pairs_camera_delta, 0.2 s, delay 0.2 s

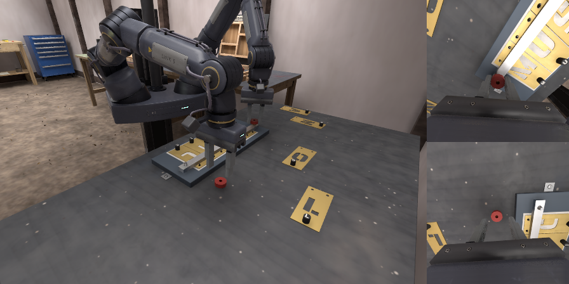R 15 62 534, -1 87 48, -79 -30 54, 48. L 155 -82 814, 0 87 49, -98 -10 17, 29. Base. Camera 372, 0 -88 -48

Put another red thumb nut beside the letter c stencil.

R: position x=+2 y=+16 z=+7 rotation rx=-0.3 ry=-0.2 rz=-0.4 | L: position x=+0 y=+0 z=+1 rotation rx=+0.1 ry=+0.0 rz=-0.1 grip=-28
